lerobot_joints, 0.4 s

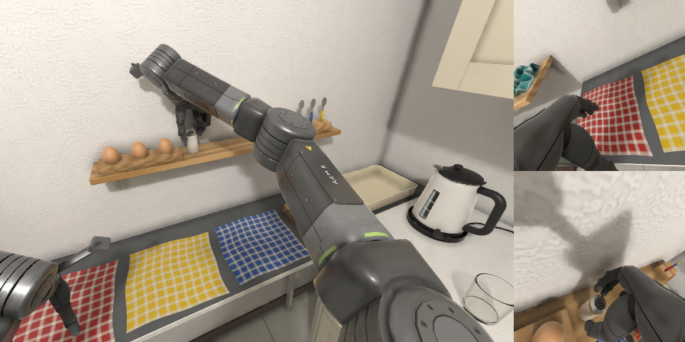R joints 105 36 -81 52 51 -100 81, 627 -430 356, 13 4 -99, 30 -95 0, 48, tips 15 15 124, 24 78 126, 7 79 126, -10 40 66, -21 39 60. L joints 53 3 -49 95 14 -103 51, 513 -17 135, 0 0 -100, -100 0 0, 96, tips 15 12 123, 21 -106 124, 4 -106 125, -13 -107 122, -28 -104 102. Torso joints 386. Base. Head -49 30. Camera 54 -70 602, 57 -65 -50, -75 -66 0
{"right_j1.pos": 104.8, "right_j2.pos": 36.1, "right_j3.pos": -81.0, "right_j4.pos": 51.6, "right_j5.pos": 50.9, "right_j6.pos": -100.0, "right_j7.pos": 81.1, "right_grip.pos": 50, "right_thumb_x.pos": 15.0, "right_thumb_y.pos": 15.4, "right_thumb_z.pos": 124.4, "right_index_x.pos": 24.0, "right_index_y.pos": 78.0, "right_index_z.pos": 125.6, "right_middle_x.pos": 6.6, "right_middle_y.pos": 78.7, "right_middle_z.pos": 125.7, "right_ring_x.pos": -10.0, "right_ring_y.pos": 39.9, "right_ring_z.pos": 65.8, "right_little_x.pos": -21.1, "right_little_y.pos": 39.4, "right_little_z.pos": 59.5, "left_j1.pos": 52.7, "left_j2.pos": 3.5, "left_j3.pos": -48.8, "left_j4.pos": 95.0, "left_j5.pos": 14.3, "left_j6.pos": -102.6, "left_j7.pos": 50.6, "left_grip.pos": 100, "left_thumb_x.pos": 15.0, "left_thumb_y.pos": 12.0, "left_thumb_z.pos": 123.1, "left_index_x.pos": 21.1, "left_index_y.pos": -105.6, "left_index_z.pos": 124.2, "left_middle_x.pos": 4.0, "left_middle_y.pos": -106.2, "left_middle_z.pos": 125.3, "left_ring_x.pos": -12.6, "left_ring_y.pos": -106.9, "left_ring_z.pos": 121.5, "left_little_x.pos": -28.1, "left_little_y.pos": -104.4, "left_little_z.pos": 102.2, "t1.pos": 386.5, "forward.pos": 0.0, "left.pos": 0.0, "turn_left.pos": 0.0, "pan.pos": -48.8, "tilt.pos": 29.8}

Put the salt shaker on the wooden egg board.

{"right_j1.pos": 104.6, "right_j2.pos": 36.4, "right_j3.pos": -80.9, "right_j4.pos": 52.1, "right_j5.pos": 50.9, "right_j6.pos": -99.9, "right_j7.pos": 81.3, "right_grip.pos": 42, "right_thumb_x.pos": 15.0, "right_thumb_y.pos": 20.4, "right_thumb_z.pos": 124.4, "right_index_x.pos": 24.0, "right_index_y.pos": 73.0, "right_index_z.pos": 125.6, "right_middle_x.pos": 6.6, "right_middle_y.pos": 72.7, "right_middle_z.pos": 125.7, "right_ring_x.pos": -10.1, "right_ring_y.pos": 40.0, "right_ring_z.pos": 65.6, "right_little_x.pos": -21.5, "right_little_y.pos": 39.5, "right_little_z.pos": 58.8, "left_j1.pos": 52.7, "left_j2.pos": 3.5, "left_j3.pos": -48.9, "left_j4.pos": 95.0, "left_j5.pos": 14.3, "left_j6.pos": -102.6, "left_j7.pos": 50.6, "left_grip.pos": 100, "left_thumb_x.pos": 15.0, "left_thumb_y.pos": 11.9, "left_thumb_z.pos": 123.1, "left_index_x.pos": 21.1, "left_index_y.pos": -105.6, "left_index_z.pos": 124.2, "left_middle_x.pos": 4.0, "left_middle_y.pos": -106.2, "left_middle_z.pos": 125.3, "left_ring_x.pos": -12.6, "left_ring_y.pos": -106.9, "left_ring_z.pos": 121.5, "left_little_x.pos": -28.1, "left_little_y.pos": -104.4, "left_little_z.pos": 102.2, "t1.pos": 386.5, "forward.pos": 0.0, "left.pos": 0.0, "turn_left.pos": 0.0, "pan.pos": -48.7, "tilt.pos": 29.8}
